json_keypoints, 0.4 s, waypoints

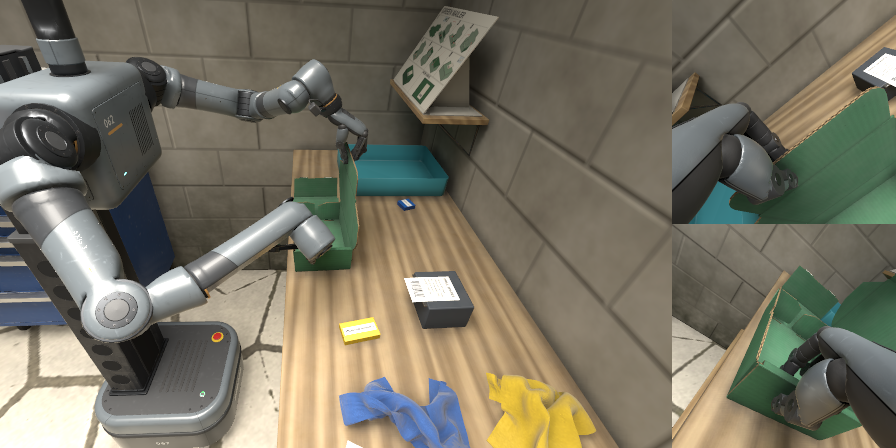R 536 -69 53, 3 17 -98, 8 98 17, 0, tips 15 36 123, 24 55 122, 6 46 62, -14 43 57. L 637 80 272, 0 0 -100, -100 -1 0, 0, tips 16 -36 124, 24 -49 125, 6 -49 122, -13 -48 120. Base. Camera 532 -743 662, 7 80 -59, 100 -6 5
{"right": {"points": [532.4, -89.5, 171.5, 535.0, -78.6, 51.6, 536.6, -58.9, 55.1], "thumb": [14.8, 36.3, 122.9], "index": [24.3, 55.0, 122.5], "middle": [5.6, 46.3, 61.8], "ring": [-13.6, 43.1, 56.8]}, "left": {"points": [637.6, 80.7, 391.7, 627.1, 80.1, 271.7, 647.1, 80.2, 271.6], "thumb": [16.1, -35.9, 123.6], "index": [23.7, -49.4, 124.6], "middle": [5.6, -49.4, 122.3], "ring": [-12.7, -47.8, 120.2]}, "base": [0.0, 0.0, 0.000]}

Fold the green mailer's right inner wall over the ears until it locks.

{"right": {"points": [535.4, -87.4, 163.7, 535.4, -78.6, 43.6, 536.0, -58.9, 46.7], "thumb": [21.8, 70.2, 105.9], "index": [22.3, 31.0, 108.5], "middle": [5.6, 45.2, 63.2], "ring": [-13.5, 43.2, 56.8]}, "left": {"points": [595.6, 83.0, 387.5, 612.0, 83.2, 268.2, 631.5, 84.6, 272.6], "thumb": [20.1, -69.9, 107.6], "index": [21.7, -29.5, 114.6], "middle": [5.6, -43.4, 119.3], "ring": [-12.7, -41.9, 117.3]}}
